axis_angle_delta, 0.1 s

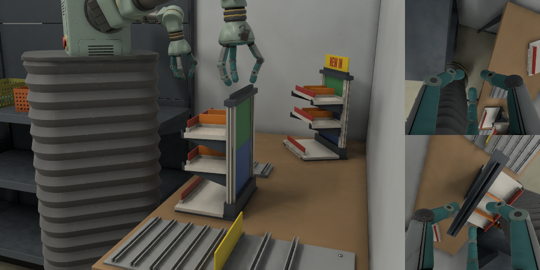R 357 -321 1121, 7 -4 -100, -76 64 -8, 58, tips 0 -37 147, 32 19 147, -32 19 147. L 404 318 1056, 19 0 -98, 98 3 19, 36, tips 0 26 147, 23 -13 146, -23 -13 146. Base. Camera -117 -1344 1260, 33 91 -25, 94 -34 0

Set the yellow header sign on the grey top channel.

right position: 0.5 -1.5 0.3; gripper: 4.2; thumb: 0.0 1.1 0.0; index: -1.0 -0.6 0.0; middle: 1.0 -0.6 0.0
left position: 0.0 0.0 0.0; rotation: 0.96 -0.19 -0.19 0.1; gripper: 3.7; index: 0.0 0.0 0.0; middle: 0.0 0.0 0.0
base: 0.0 0.0 0.0
